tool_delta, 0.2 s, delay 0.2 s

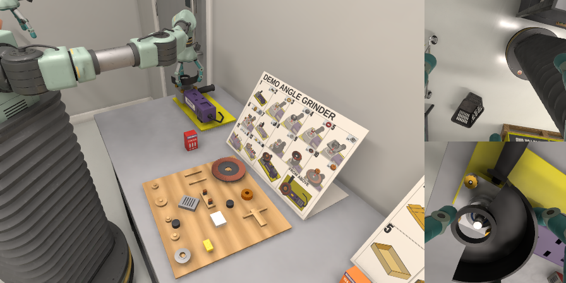R -112 526 1142, 0 100 0, 47 0 -88, 93, tips 0 -58 147, 45 25 147, -47 26 147. L -778 326 1135, 0 100 0, 95 0 -31, 142, tips 0 82 147, 71 -41 147, -71 -41 147. Base. Camera 663, 0 61 79, 100 0 0

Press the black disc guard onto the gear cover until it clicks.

R501500513501500500485t500517499i484488497m517486497 L499501499500500500500 B500500500
